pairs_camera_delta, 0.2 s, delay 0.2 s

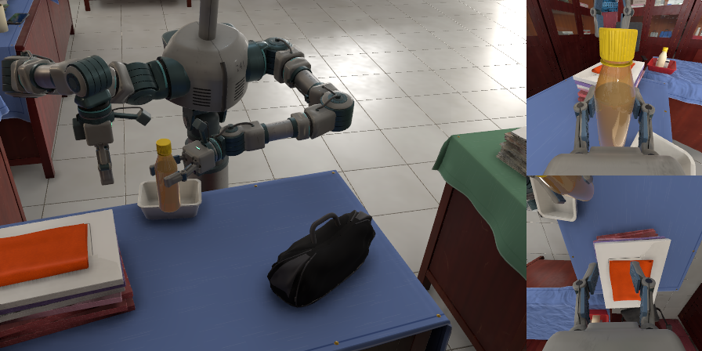R -337 -11 1103, -3 81 58, 30 56 -77, 52. L -243 -1 1237, -73 42 -53, -68 -44 59, 51. Base. Camera 922, 3 -81 -59

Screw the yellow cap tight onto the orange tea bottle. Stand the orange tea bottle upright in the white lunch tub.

R: position x=+0 y=+0 z=+0 | L: position x=-16 y=-43 z=+74 rotation rx=+0.1 ry=+1.4 rz=+1.3 grip=-9 | base forward=+0 left=+0 turn_left=+0.0
